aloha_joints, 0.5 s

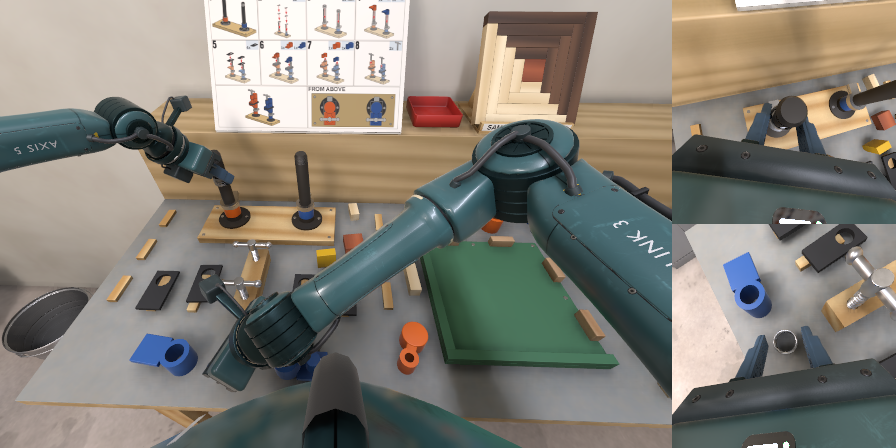R joints 90 -3 -116 112 -138 46 71, 296 174 37, 21 56 -80, 93 -36 0, 48. L joints 100 51 -109 87 -89 43 10, 625 252 147, 54 -27 -80, -45 -89 0, 35. Torso joints 362. Base. Head 0 44. Camera 111 0 494, 72 0 -69, 0 -100 0
[1.739, 0.889, -1.895, 1.513, -1.560, 0.746, 0.182, 0.31, 1.577, -0.058, -2.027, 1.952, -2.415, 0.804, 1.232, 0.43, 0.362, 0.000, 0.000, 0.000, -0.001, 0.767]

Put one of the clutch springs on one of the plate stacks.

[1.654, 0.870, -1.938, 1.489, -1.616, 0.634, 0.207, 0.24, 1.534, -0.063, -2.050, 1.928, -2.461, 0.799, 1.238, 0.43, 0.362, 0.000, 0.000, 0.000, -0.001, 0.767]
